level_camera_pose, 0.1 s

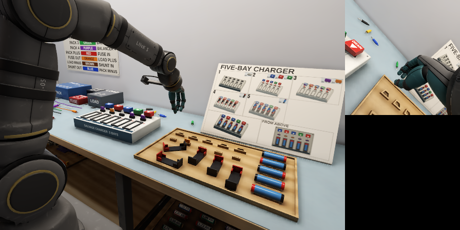R 22 206 676, 5 99 10, 49 -11 86, 13, tips 13 26 104, 17 52 106, 4 52 105. Base. Camera 1130, 1 32 95, 100 -3 0
R506552419505599510549489586013t500500500i500500500m500500500 B500500500

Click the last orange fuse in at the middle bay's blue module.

R513557403507599511550488585013t500500499i500500499
